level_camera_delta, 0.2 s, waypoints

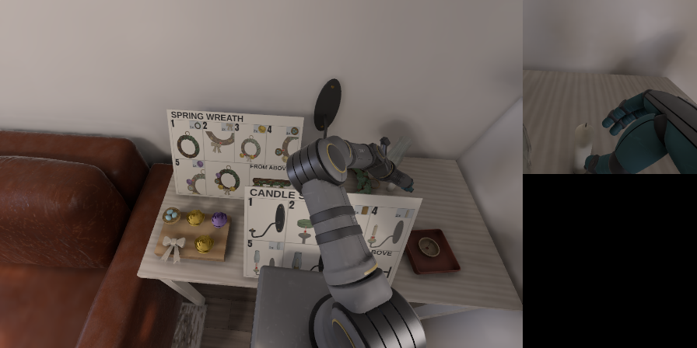R 452 689 457, 34 84 42, 78 0 -63, 37, tips 13 14 104, 18 64 106, 3 64 105. Base. Camera 776, 0 82 58, 100 0 0

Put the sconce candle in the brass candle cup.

R514536518499500500499t500500500i500500500m500501500 B500500500
